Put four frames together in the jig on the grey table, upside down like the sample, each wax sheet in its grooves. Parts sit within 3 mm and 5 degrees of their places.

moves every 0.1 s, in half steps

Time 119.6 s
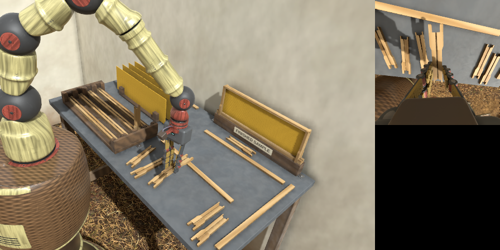C535 R498694467492599488582500442026e433549465

R511434606464460524500
R511448615461458524500
R511460618457456519500
R507466616455456516500
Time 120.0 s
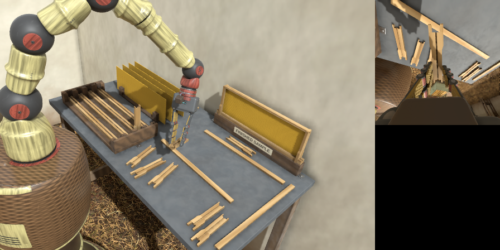C535 R502684492486589456596501471026e437553486

R494470612452454511500
R482470607453454506500
R466470600452454502500
R453470593452454499500
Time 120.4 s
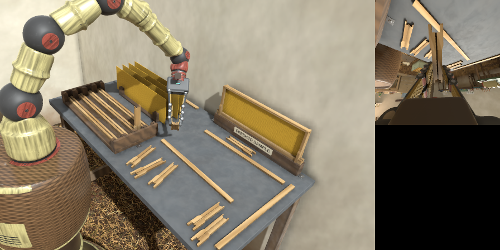C535 R497678514503567425600500504026e435562510

R441472585451454495500
R431470581452454491500
R421472577452454488500
R413474574454454484500
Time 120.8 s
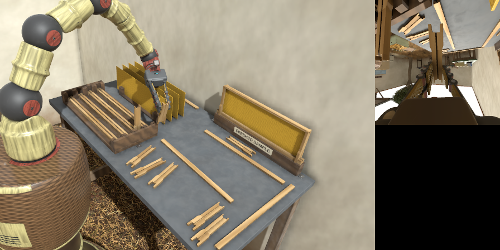C535 R482672532535536414593501538026e421568529

R408484572455454480500
R411498572458456477500
R424526560466464477500
R443552544475472480500
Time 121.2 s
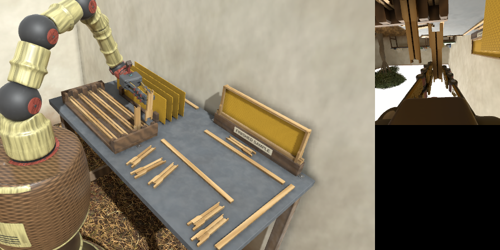C535 R465674546563505423578500563026e405579544

R470558524486484488500
R491550506494494497500
R500528494
R500510494
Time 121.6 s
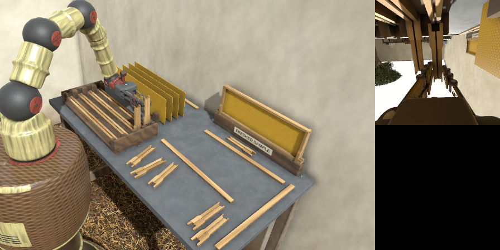C535 R463683548567499425575501567026e402590551

hold
hold
hold
hold
hold
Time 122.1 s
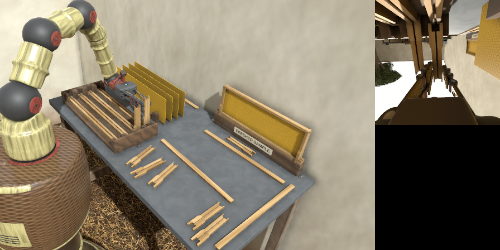C535 R463683548567500425575501567026e402590551

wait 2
R501498496
R504500493
R506500492
R507502493
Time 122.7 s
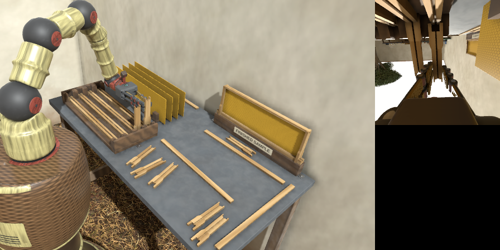C535 R464683547567500426574501567026e402590551

R506504494
R501506496
R500506497
R500506497
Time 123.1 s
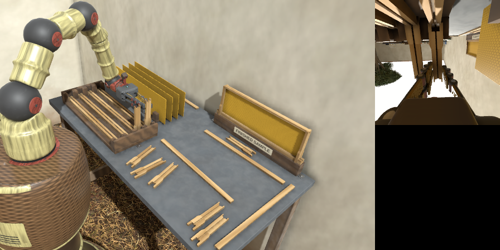C535 R464685547567500425575501567026e403592551

R500508497
R500508497
R499508499
R499508499
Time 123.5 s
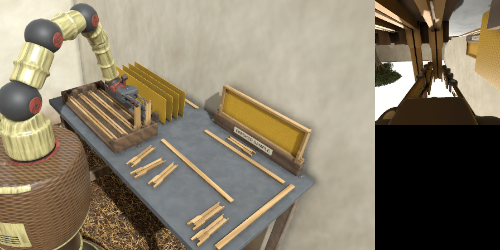C535 R464688547567500425575501567026e403594552

R499506499
R499506499
R499504499
hold
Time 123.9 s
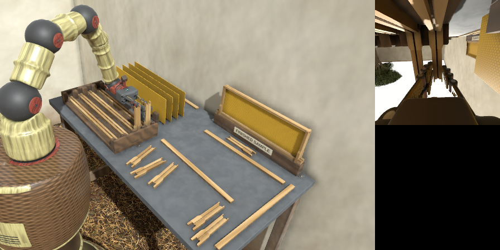C535 R464689547567499425575501567026e403595553

R500502497
hold
hold
R500498497500500500500
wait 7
R500496497500500500514
hold
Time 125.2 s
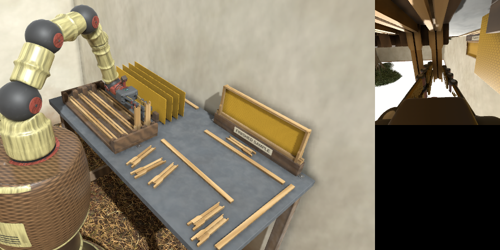C535 R464689547567499426574501567026e403595553

hold
hold
hold
hold
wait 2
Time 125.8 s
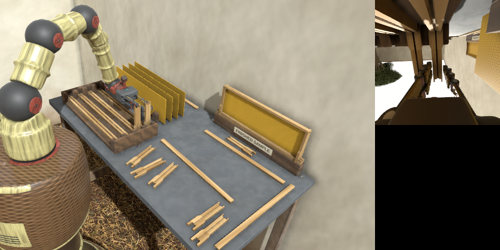C535 R464689547567499425575501567035e403595553

hold
hold
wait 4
R500498497501500501500
hold
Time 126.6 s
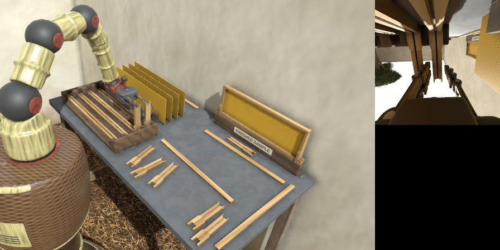C535 R464689547567500426574501567040e403595553

hold
R486484514
R471468531
R458442543
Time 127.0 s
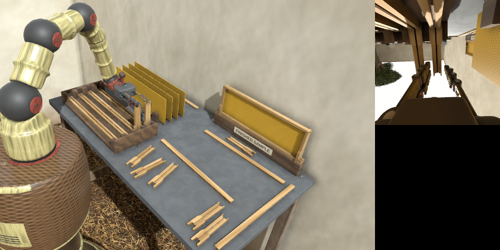C535 R460685552567500426574501567040e401593553

R458418543501500501500
R490400524511510509500
R528398500522520517496
R557430484535530527500
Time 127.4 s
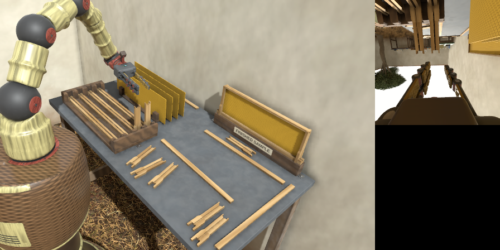C535 R460665556559514421580501560040e398577546

R570470483543536530500
R572496485548538529500
R569510488551538526500
R568514487553540521500
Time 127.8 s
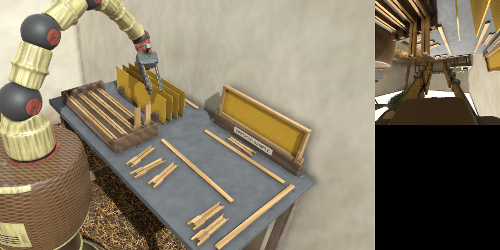C535 R475666553528553420594502534036e413567535

R570516485552542516500
R571518484549544511500
R572520485547548505500
R572520488542552501500
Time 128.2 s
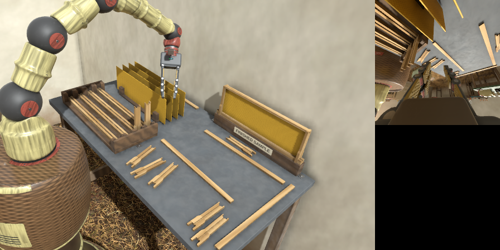C535 R491670551498580440600502499036e428565524

R572518488540556498500
R571518487534560495500
R572518485530562491500
R571518487524562488500
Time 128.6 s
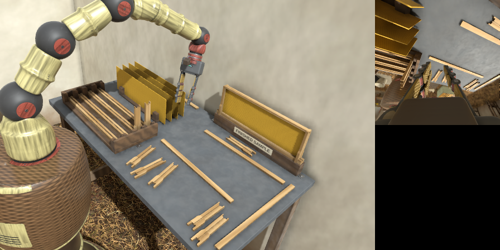C535 R508675548480592466590503456036e442568514

R571518487519564488500
R571518487516566487500
R570518485513566487500
R568518487510566487500
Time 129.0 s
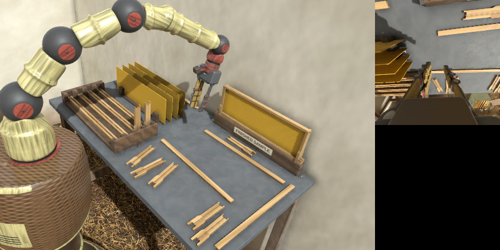C535 R524679546477597487558503419036e453573506

R568516487507568487500
R567518485504568487500
R565518487503568489500
R567518488502568487500
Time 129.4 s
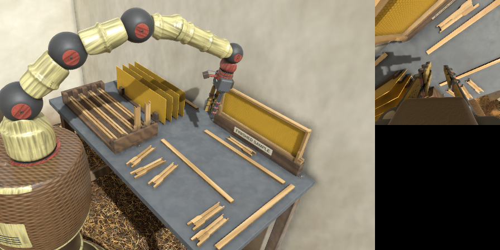C535 R540684543482598501511503401036e460579501

R568518487499568487500
R568516487499568487500
R568518487499568487500
R567520488496568487500
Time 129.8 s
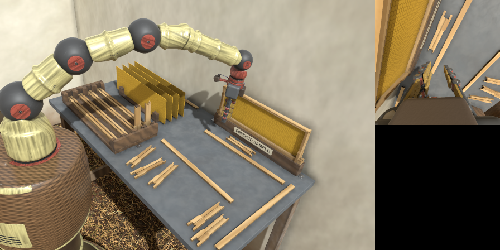C535 R556688541493600506462503408036e466586498

R565524487495566489500
R561536488493562490500
R551548489494554491500
R528552495496534493500
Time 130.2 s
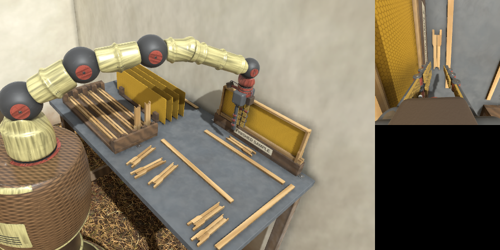C535 R569697538501600503427503432036e472599498

R509546497
R496524501499502499500
R492506500
R494496500
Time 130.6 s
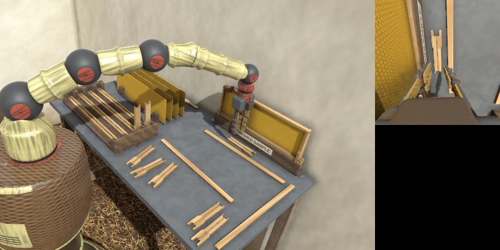C535 R570702538502600503425503434036e473603499

hold
hold
hold
hold
R493494498
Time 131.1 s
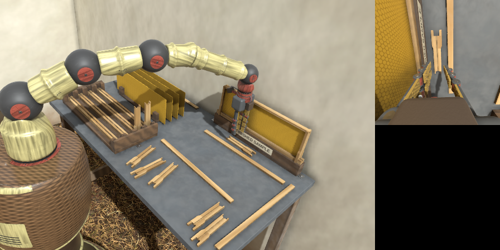C535 R570702538502600502425503433036e473603499

hold
hold
hold
R496520499
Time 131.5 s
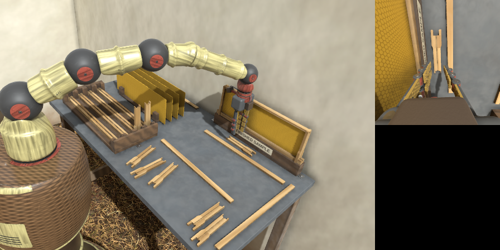C535 R569702538502600502425503433036e473603499

R496542499
R496558499
R500554500
R499544499
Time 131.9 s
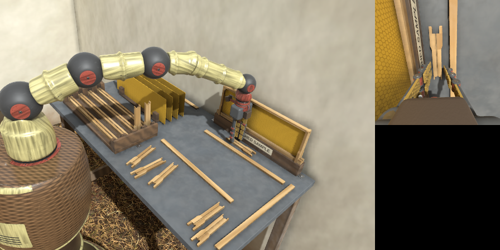C535 R570715539501600502425503433036e475610500

R496528499501500499486
R496510499
R496502499
hold
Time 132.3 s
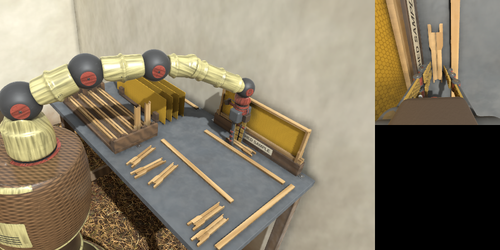C535 R570718539502600503425503433035e475612500

hold
R497496497
R497496497499500499488
hold
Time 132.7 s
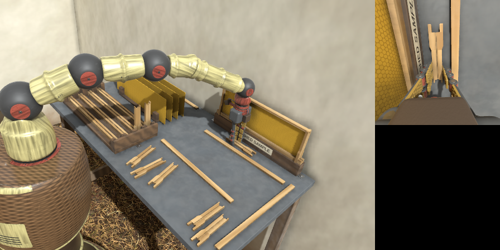C535 R570718539502600502425503433026e475612500

R496496499500500500500
hold
hold
hold
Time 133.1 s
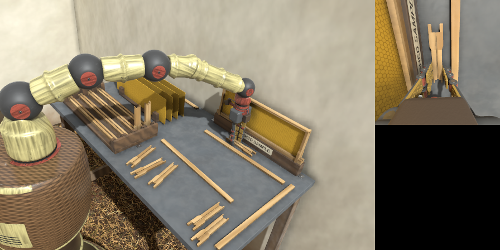C535 R570718539502600502425503433026e475613500

R494472497
R494442497
R490406501501500501500
R480390505503500503500
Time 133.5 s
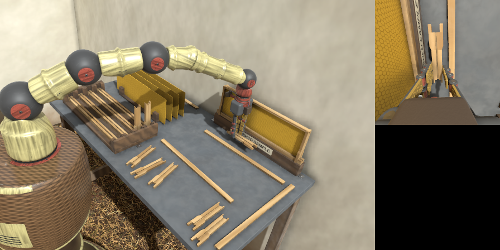C535 R569705539502600503425503434026e474605500

R467380512506500506500
R452382519508500509500
R436390526511500511500
R423398533514500514500
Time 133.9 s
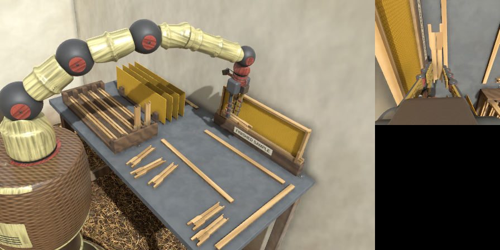C535 R558681544496599510425504434026e467587498

R412410538517498517500
R403420544518498519500
R395434547520500520500
R389444549521500522500
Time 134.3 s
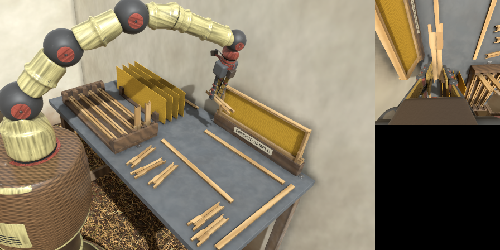C535 R538665554484596523425503434026e456571497

R386452552522498523500
R385460554522498523500
R383466552522500523500
R382472554522500523500
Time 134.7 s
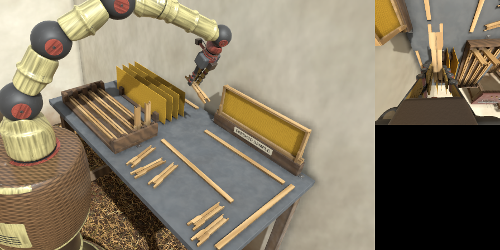C535 R513658566470588538425502434026e446560496

R382476554522500523500
R380482555525498523500
R380486555525498523500
R380488552524500522500
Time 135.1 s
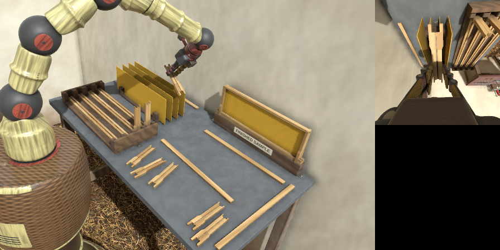C535 R488655578457575551425502434026e437554495

R379488553522500523500
R379486553522500523500
R380488555524500522500
R382490554525500523500
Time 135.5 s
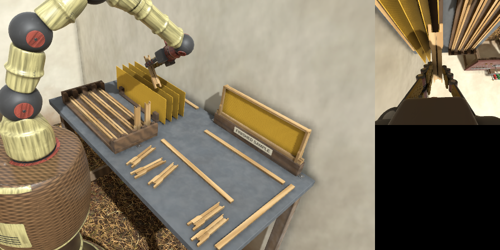C535 R463652590448558562424501435026e429551497

R382492554525500523500
R382492554524500522500
R380496552524500522500
R380502552524500522500
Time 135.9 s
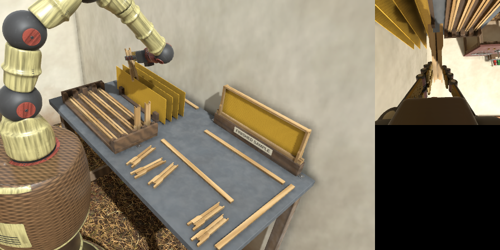C535 R438652601440538571424500435026e423551501

R382508554524500522500
R383516552524500522500
R385526551524500522500
R389538549522500520500
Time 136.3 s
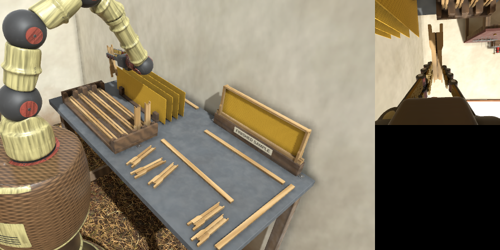C535 R414656613436516575424499435026e419558512

R399556545521500519500
R410574537518502516500
R436590526514502512500
R462592515508502506500
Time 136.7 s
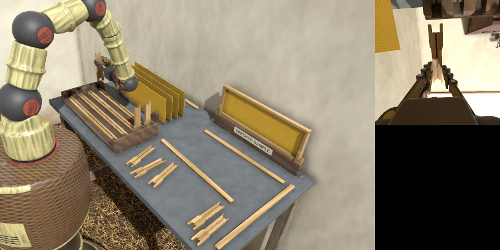C535 R397673621435501576424500435026e418574527

R483576503
R494554497
R499526496500500500500
hold
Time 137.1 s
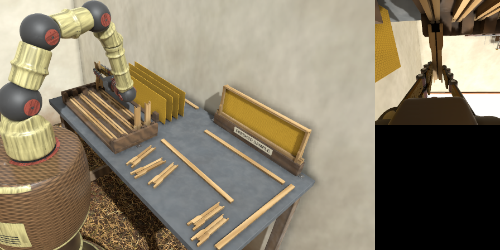C535 R396683621436500576424499436026e419585533

hold
hold
hold
R500498500
R501498499
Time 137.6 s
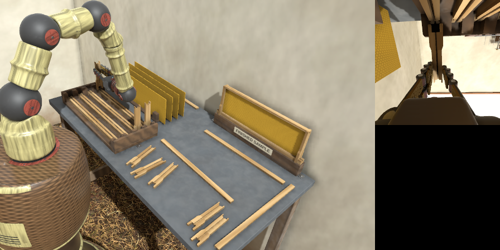C535 R396683621436500576424499436026e419585533

hold
hold
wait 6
R499498499
R496500501
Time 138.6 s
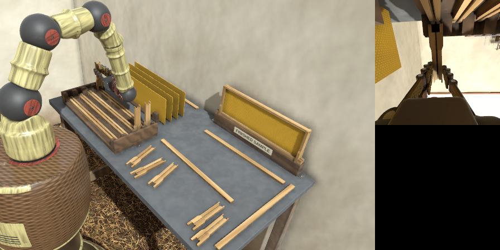C535 R396683621436500576424499436026e420586533

R494502506
R494502506
R496504501
R499504499
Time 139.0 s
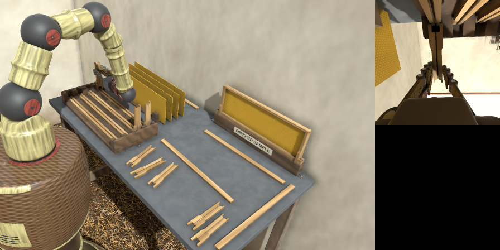C535 R395685622436500576424499436026e419587535

R499506499
R499506499
R499508499
R499508499
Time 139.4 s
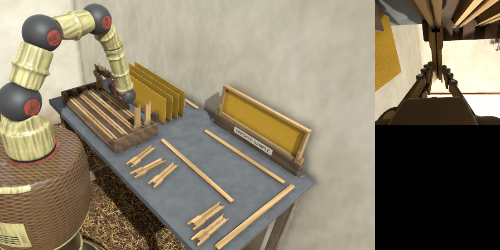C535 R395687622435500576424499435026e420589535

R499506496
R499506496
R500506497
R500506497
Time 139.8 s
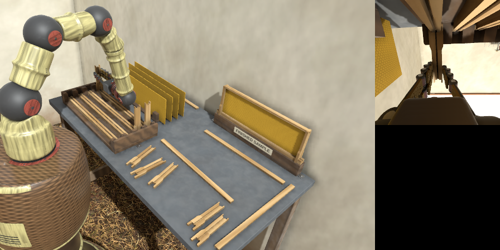C535 R395689622436500576424499436026e420591536

R500504497
hold
R499500499
hold
hold
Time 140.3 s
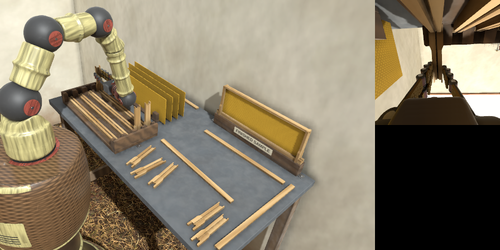C535 R396690622435500576424499435026e421591536

R499498499500500500500
hold
hold
hold
R499498499500500500514
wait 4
